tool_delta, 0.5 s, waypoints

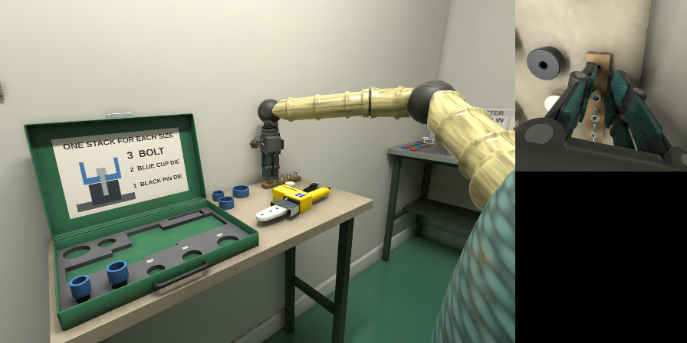R 41 292 966, -1 100 0, -34 0 94, 22. Base. Camera 1142, -1 28 96, 100 2 0

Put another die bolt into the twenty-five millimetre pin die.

R499501499500500500478 B500500500
